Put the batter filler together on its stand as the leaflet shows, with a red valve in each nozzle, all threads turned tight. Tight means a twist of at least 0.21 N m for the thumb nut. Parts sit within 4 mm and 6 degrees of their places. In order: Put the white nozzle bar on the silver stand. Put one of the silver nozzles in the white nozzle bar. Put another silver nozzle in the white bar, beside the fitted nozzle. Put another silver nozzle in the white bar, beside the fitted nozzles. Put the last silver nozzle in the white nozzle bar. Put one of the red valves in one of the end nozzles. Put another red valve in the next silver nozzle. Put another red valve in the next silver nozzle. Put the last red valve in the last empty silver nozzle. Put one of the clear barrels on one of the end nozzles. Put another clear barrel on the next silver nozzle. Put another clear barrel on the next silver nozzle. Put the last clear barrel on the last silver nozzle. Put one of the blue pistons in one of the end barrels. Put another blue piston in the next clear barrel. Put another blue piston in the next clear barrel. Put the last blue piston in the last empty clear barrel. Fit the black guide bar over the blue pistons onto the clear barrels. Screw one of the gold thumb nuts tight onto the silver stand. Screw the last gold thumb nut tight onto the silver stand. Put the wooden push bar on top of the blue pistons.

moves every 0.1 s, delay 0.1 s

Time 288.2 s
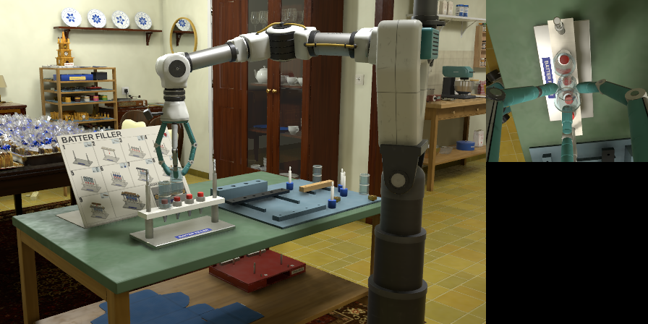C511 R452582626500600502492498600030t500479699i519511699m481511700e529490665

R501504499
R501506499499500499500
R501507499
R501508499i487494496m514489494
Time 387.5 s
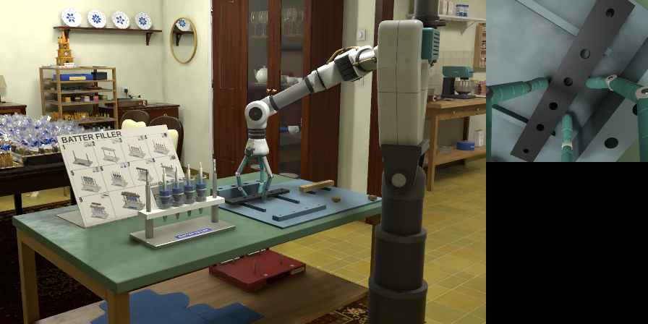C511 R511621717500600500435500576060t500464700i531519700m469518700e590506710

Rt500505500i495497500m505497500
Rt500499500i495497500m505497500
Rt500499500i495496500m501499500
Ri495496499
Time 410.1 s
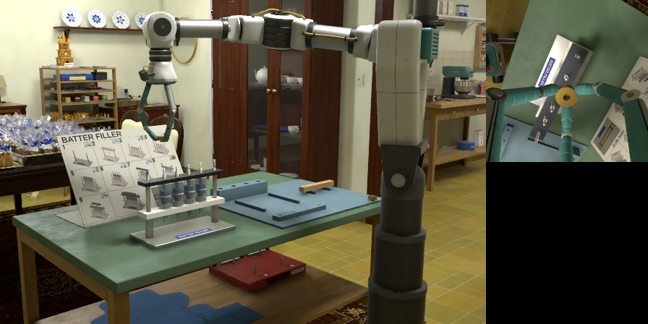C511 R442555617500600502440498580023t500481699i515509699m484509699e524483652

R483538487
R493544494
R499539499
R501525499
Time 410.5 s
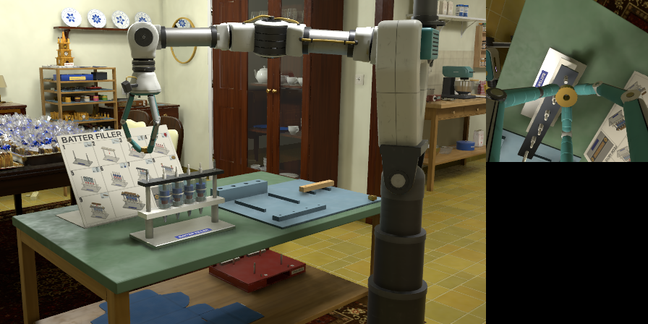C511 R434564612500600503439498579023t500481699i515509699m484509699e519489639

hold
hold
Rt500515496i479486491m522488491
hold
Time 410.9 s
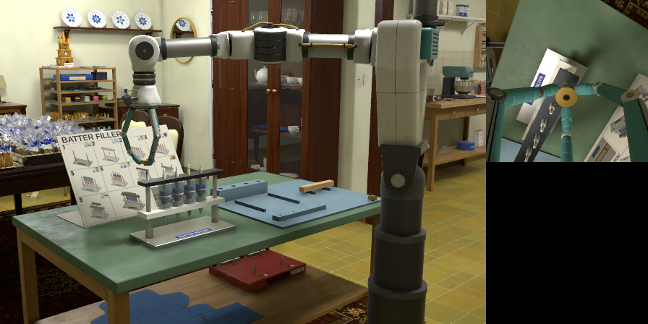C511 R434570612499600503439497579023t500481699i515509699m484509699e519493640

hold
hold
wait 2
R502499498
hold
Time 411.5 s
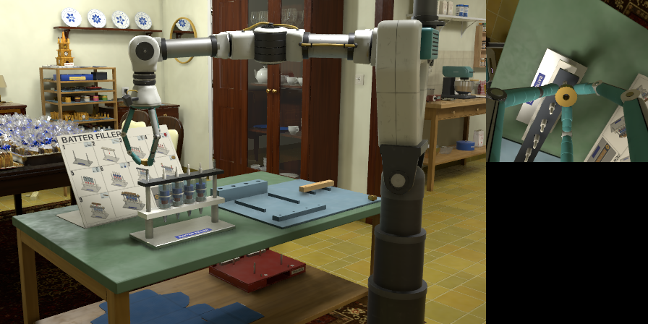C511 R434570612499600503439497579023t500481699i515508699m484509699e519493640

hold
hold
R501500499
R501502499499500499500
R501504500498500499500
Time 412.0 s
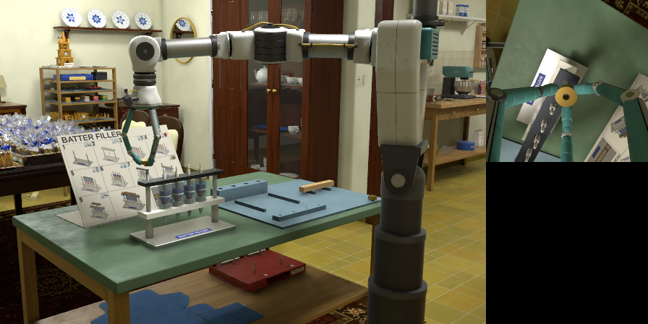C511 R434571612499600503439497579023t500481699i515508699m484509699e519493640

R501505499
R501507499t500516495i479488491m520487492
R501510499
R501515499
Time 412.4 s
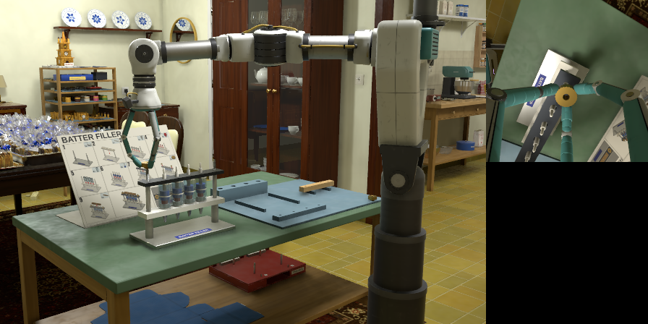C511 R434573612500600501439499579023t500481699i515508699m484509699e519494640

R501519499
R501518499
R501514499
hold
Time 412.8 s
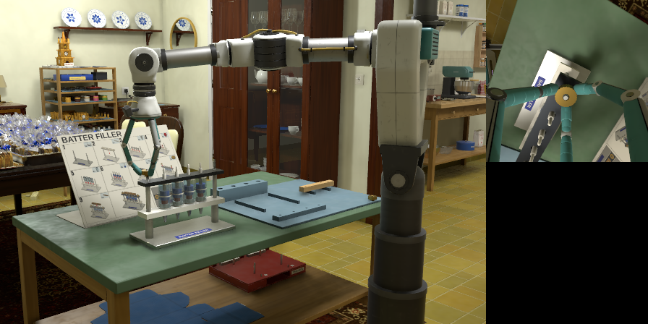C511 R434578611500600501439499579023t500481699i515508699m484508699e519497640

R501504499
hold
hold
hold
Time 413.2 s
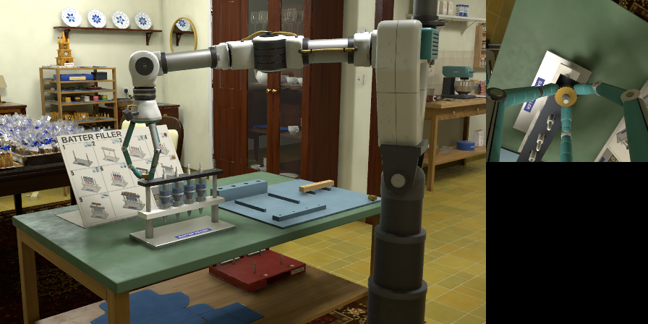C511 R434580611500600501439499579023t500481699i515508699m484508699e519498639

R502499500500522500500
R502499500500545500500m521489492
R502499500500563500500
R502499500500570500500
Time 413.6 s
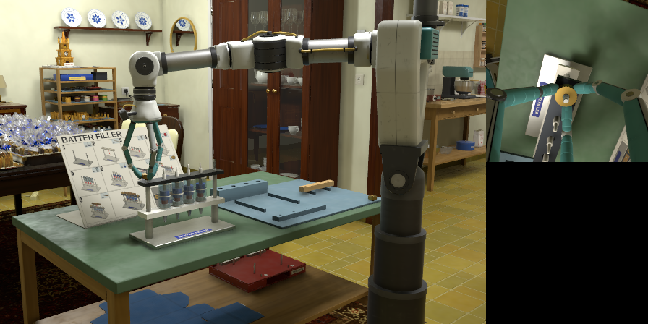C511 R434580611500600500462500592023t500481699i516507699m485509699e519498639

R502499499501573500500
R502499499501574500500
R502499499501574500500i478489491m519487492
R502499498500574500500
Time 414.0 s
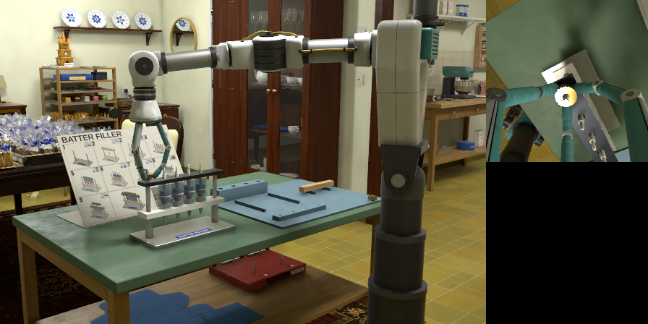C511 R434580611501600501538499592023t500481699i516507699m485509699e519498639

R502499498500574500500
R502499498500574500500
R502499498501574500500
R502499498501575500500
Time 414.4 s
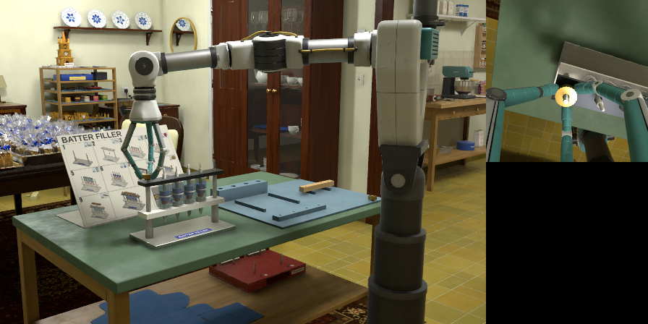C511 R434580611501600500593499537023t500481699i515508699m485509699e519498639

R501499497501575500500
R501499497500575500500e500497496
R501499497500574500500
R501499498500574500500
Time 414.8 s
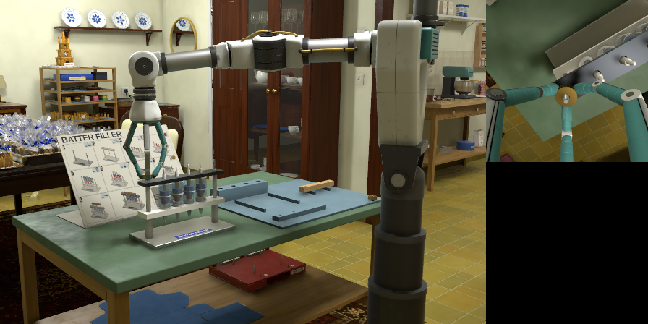C511 R434580611501600500591499458023t500481699i515508699m485509699e519498639

R500499498501574500500
R500499498501574500500
R500499498501574500500
R500499498500574500500
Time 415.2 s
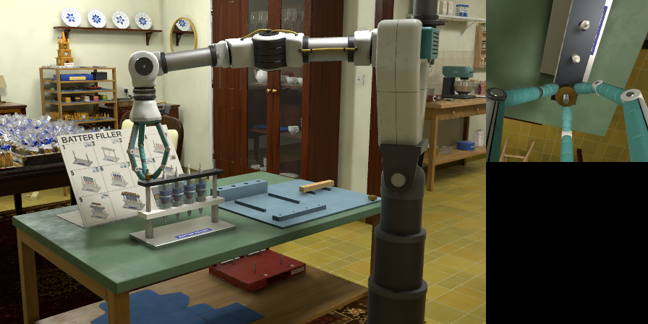C511 R434580611501600500533500405023t500481699i515508699m485509699e518497638

R500499499500574500500
R500499499500574500500
R500499499501574500500
R500499499501571500500
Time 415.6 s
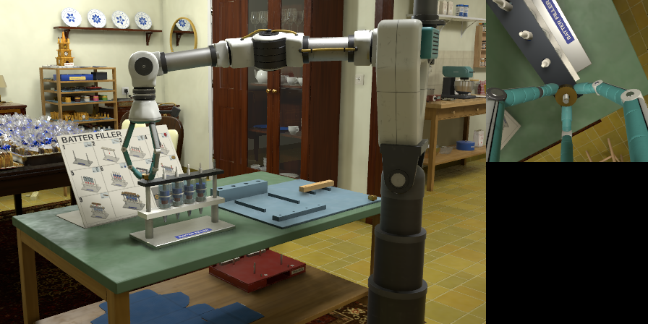C511 R434580611501600500455500411023t500481699i515508699m485509699e518497638

R500499499501552501500
R500499499500531501500
hold
Ri478490491m519486492
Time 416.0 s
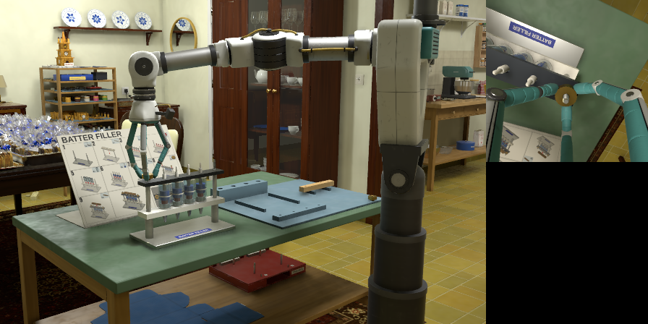C511 R434580611500600500415500447023t500481699i515508699m485508699e518496638

R501499499500501500500
hold
Rt500512496i483492493m514490494
Rt500504499i494497498m505497498
Rt500499500i501500500m500501500
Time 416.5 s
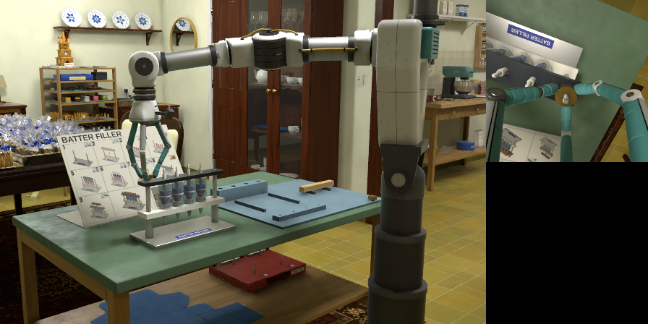C511 R434580611500600500414500449025t500480699i516508699m484508699e518496638

Rt500499500i501500500m499501500
Rt500498500i501501500m499501500
Rt500498500i502501500m498501500
Rt500496500i503502500m497501500
R501499499t500497500m497501500
Rt500499500i503502500m497502500
hold
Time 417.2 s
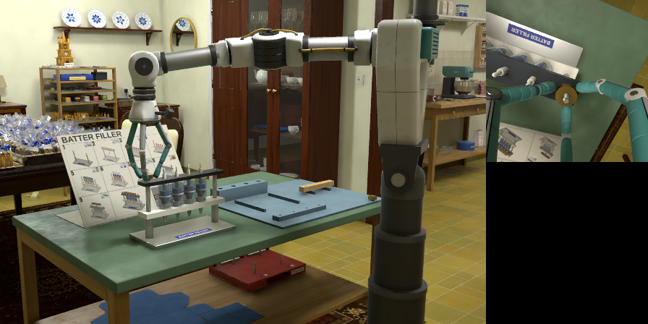C511 R434580611500600500414500449034t500475699i520511700m480510699e518496638

R501499498500499500500
R502499499500494500500i500501500
R503499499500486500500
R503499499500468501500
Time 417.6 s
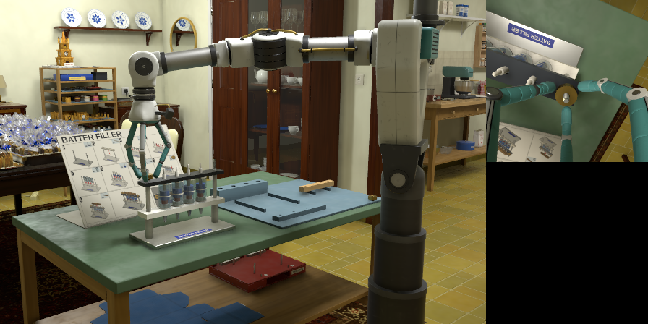C511 R434580611500600500415500447037t500475699i522512700m478512700e518497638

R502499499500450501500
R501499499500436500500
R501499499500430500500
R501499499500428500500
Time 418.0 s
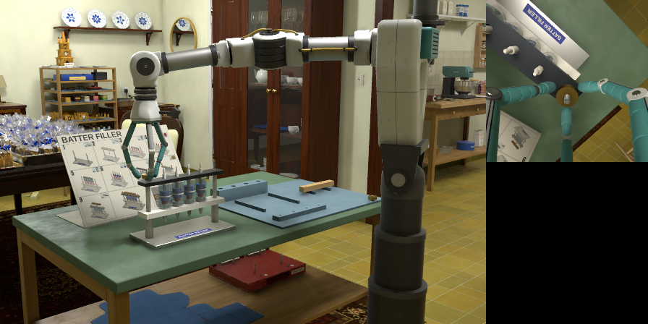C511 R434580611500600500446499416037t500475699i521512700m478512700e519496640

R501499498500427500500
R502499499500427500500
R501499498500427500500
R501499498500427500500
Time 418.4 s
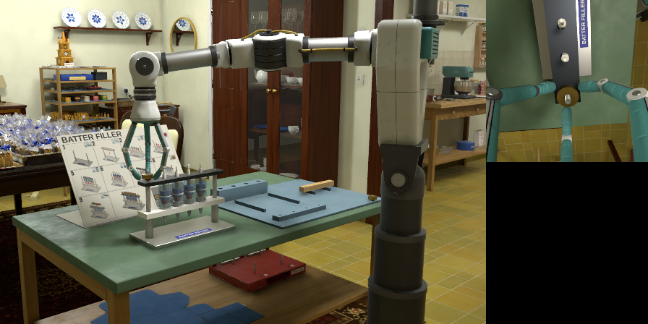C511 R434580611500600499521499402037t500475699i521512700m478512700e519497639

R501499498500427500500
R501499498501427501500
R501499499500427501500
R501499499500427501500
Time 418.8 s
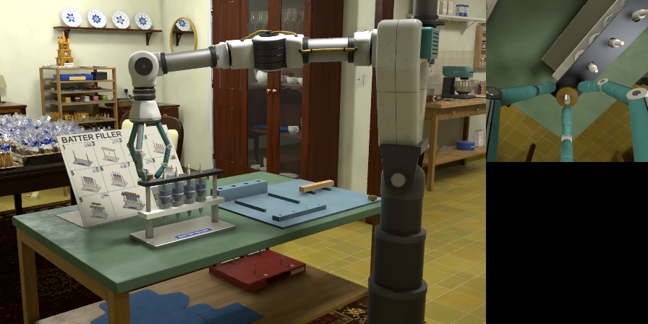C511 R434580611501600499584499446037t500475699i521512700m478512700e519498639

R501499499500427500500
R501499498500427500500
R501499498500427500500
R501499498500427501500
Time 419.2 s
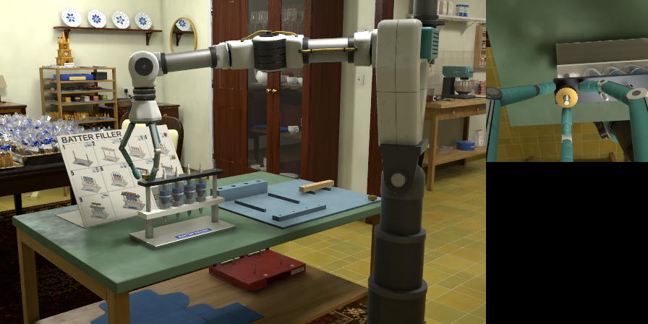C511 R434580611501600500597499522037t500475699i521512700m478512700e519498639

R502499499500427501500
R502499499500427501500
R501498499500427500500
R501499498500426500500
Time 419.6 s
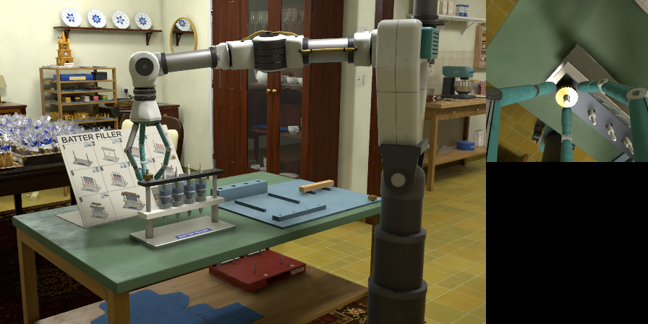C511 R434580611500600500552500585037t500475699i521512700m478512700e519498639

R501499498500426500500
R501499499500427501500
R501499499500427501500
R501499499500427501500
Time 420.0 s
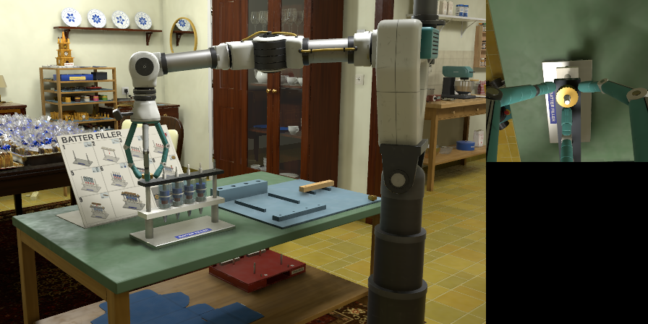C511 R434580611500600500475500597037t500475699i521512700m478512700e519498639

R501499499501427500500
R501498499501427500500
R501498499501430500500
R501499499500449500500
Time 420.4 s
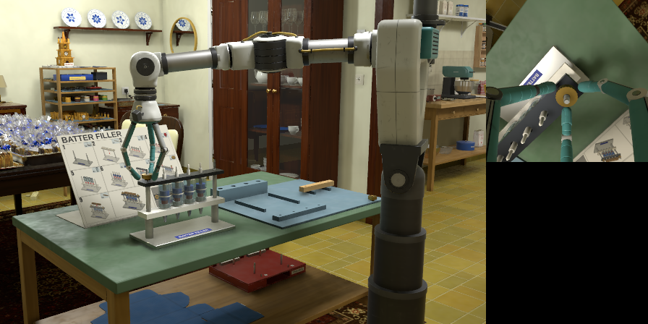C511 R434580611500600500414500550037t500475699i521512700m478512700e519499640

R502499499500470500500
hold
hold
hold
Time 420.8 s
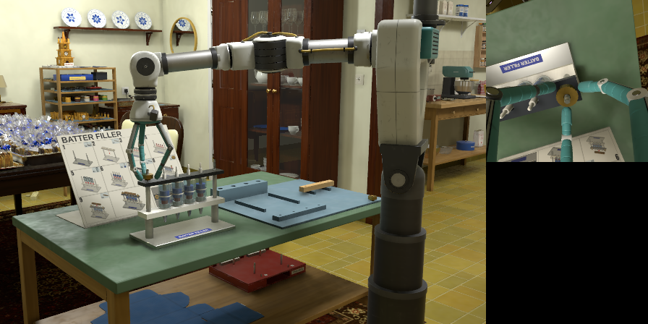C511 R434580611500600500400500508037t500475699i521512700m478512700e519499640

hold
Rt500502500i497498500m503499500
Rt500505500i495497500m505498500
hold
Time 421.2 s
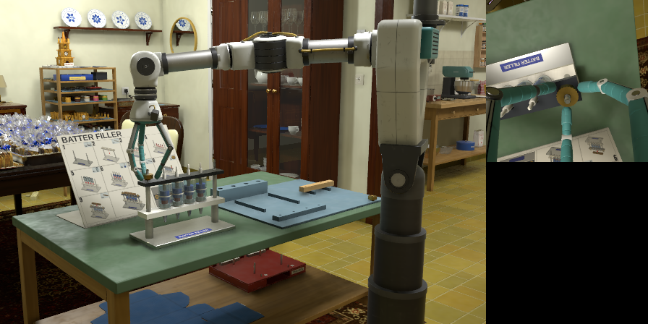C511 R434580611500600500400500507034t500476699i520512700m480512699e519499640

Rt500505500i495497500m504497500
Rt500505500i499500500m504497500
Rt500501500i498499499m501499500
Rt500506498i490494497m509495497
Rt500511496i483490494m515491494
R501499499500504500500
R501499499500523500500
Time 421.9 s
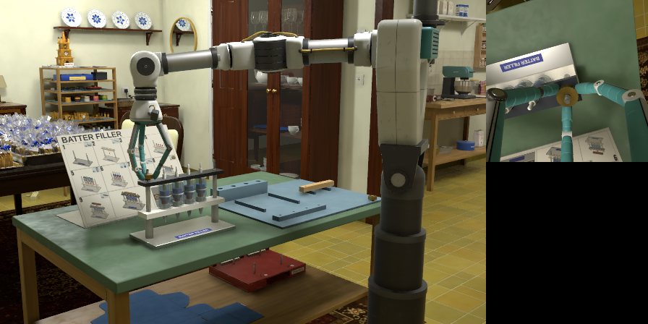C511 R434580611500600500400500507024t500482699i516509700m484509699e519499640

R501499499500545500500
R501499498500562500500
R501499498500570500500i484492494
R501499499500573500500
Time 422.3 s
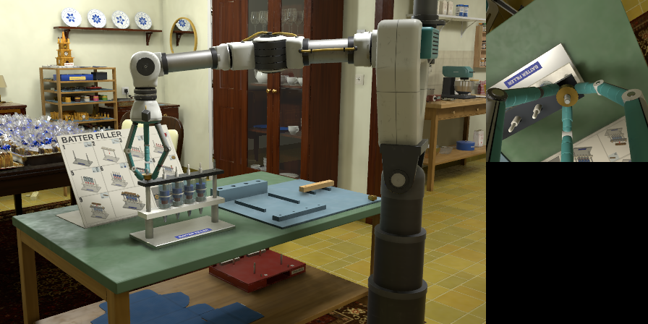C511 R434580611500600500409500542024t500482699i517509700m484509699e519499640

R501499499500575500500
R501499499500575500500
R501499499500575500500
R501499499500575500500
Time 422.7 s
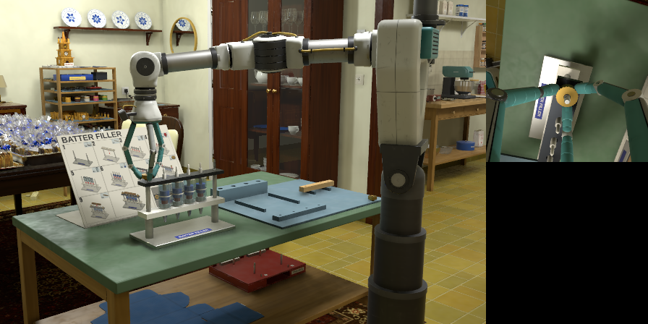C511 R434580611500600500467500595024t500482699i516509699m484509699e519499640

R501499499500575500500
R501499499500575500500
R501499499500575500500
R501499499500576500500
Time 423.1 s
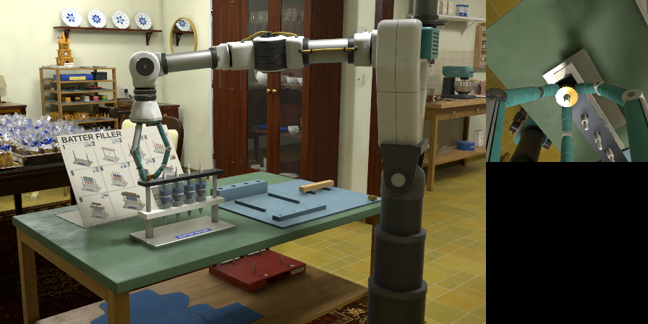C511 R434580611500600500546500589024t500481699i516509699m484509699e519499640

R501499499500576500500
R501499499500575500500
R501499499500575500500e497498495
R501499499500575499500
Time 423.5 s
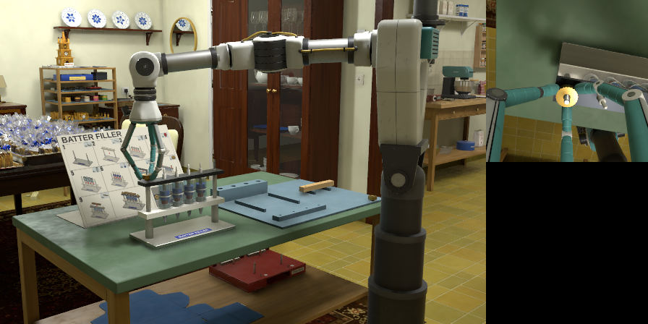C511 R434580611500600500596500527024t500481699i516509699m484509699e519499640

R501499499500575499500
R501499499500575500500
R501499499500575500500
R501499499500575500500
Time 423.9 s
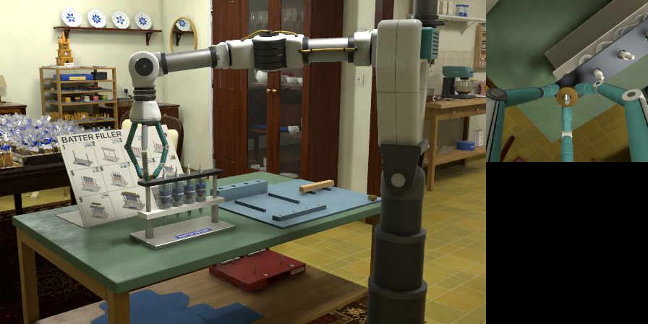C511 R434580611500600499586499448024t500482699i516509699m484509699e519498639

R501499499500575500500
R501499499500575500500i485492495
R501499499500575500500
R501499499500576500500
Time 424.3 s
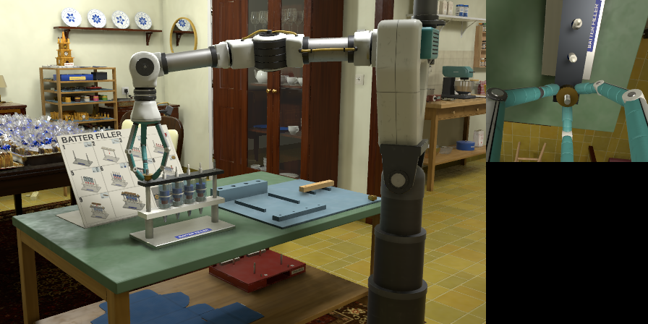C511 R434581611500600499521500402024t500482699i516509699m484509699e519497640

R501499499500576500500
R501499499500575500500
R501499499500571500500t500511496i483492494m515491494
R501499499500552500500t500510497i484492495m514492495
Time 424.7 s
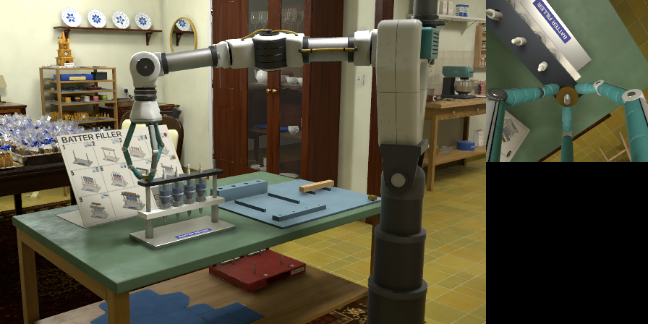C511 R434581611500600500443500418024t500482699i516509699m484509699e519497640

R501499498500531500500
hold
hold
hold
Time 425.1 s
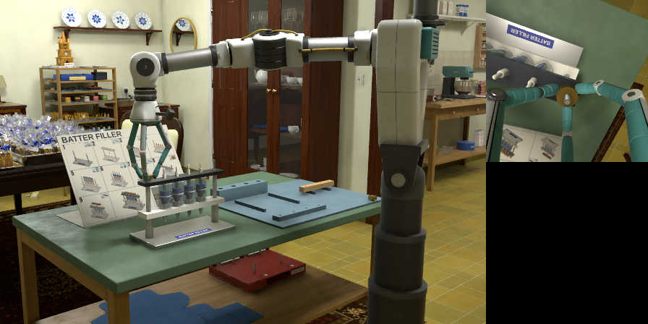C511 R434581611500600500413500451024t500482699i517509700m485510699e519497640

hold
Rt500508498i488494496m510493496
Rt500503499i496498499m504498499
Rt500499500i501500500m500501500
Rt500499500i501501500m499501500
R501499499t500498500i502501500m499501500
Rt500498500i502501500m498501500
Rt500497500i503502500m497502500
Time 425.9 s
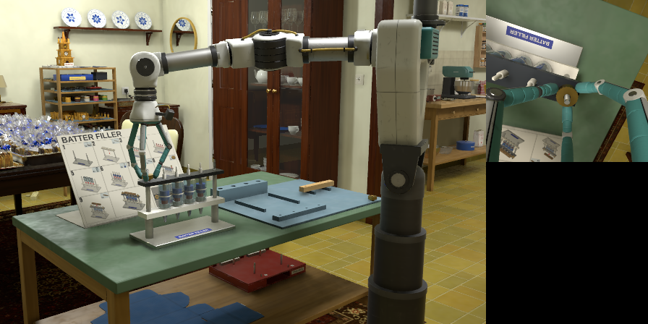C511 R434581611500600500412500452029t500479699i519510700m483511699e519497640

Ri503502500m497502500
Rt500498500m497501500
hold
R501499498500499500500t500499500
R501499498500494500500
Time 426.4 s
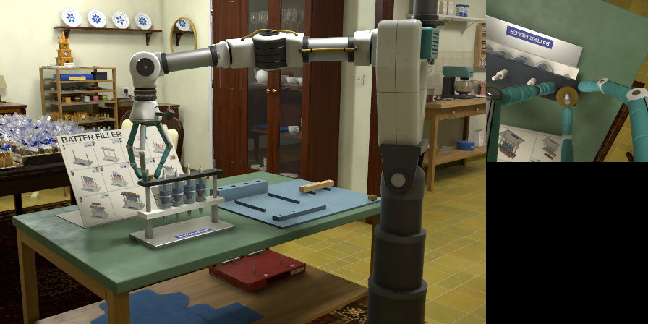C511 R434581611500600500412500452036t500476699i522512700m479512700e519497640

R501499498500486500500
R501499498500468500500
R501499499500450500500
R501499499500436500500
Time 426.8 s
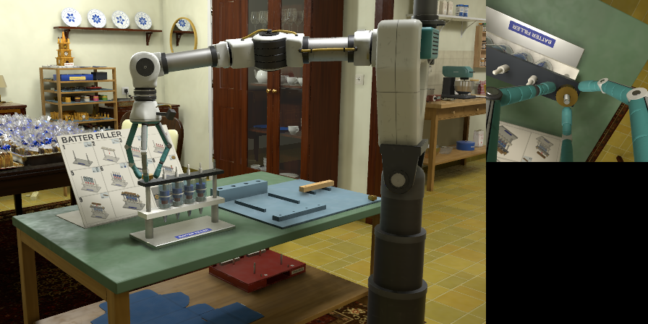C511 R434581611500600500419500441037t500476699i522512700m478512700e519497640

R502499499500430500500
R502499498500428500500
R502499498500427500500
R501499498500427500500
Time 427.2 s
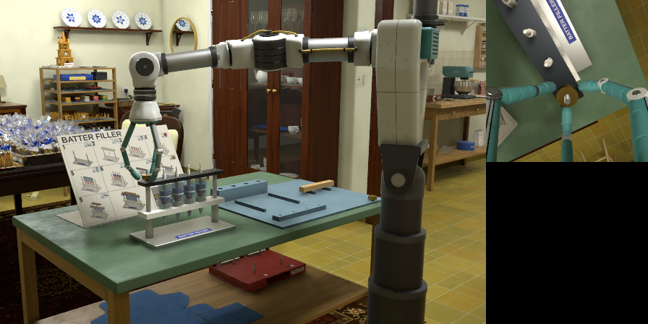C511 R434581611500600499478499402037t500476699i522512700m478512700e519498640

R501499499501427501500
R501499499501427501500
R501499499500427501500
R501499499500427500500
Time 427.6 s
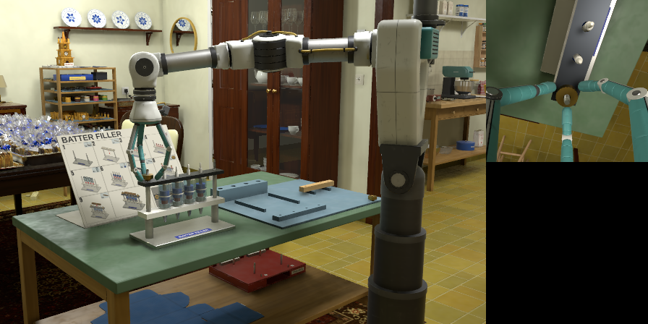C511 R434581611500600500554500416037t500476699i522512700m478512700e519498639

R501499498500427500500
R501499498500427500500
R501498498500427501500
R501498499500427501500
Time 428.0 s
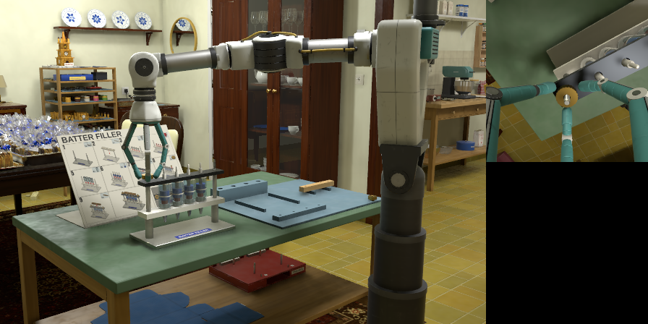C511 R434581611501600500598499479037t500476699i522512700m478512700e519498639

R501499499500426501500
R501499499501426500500
R501499498501427500500
R501499498501427500500
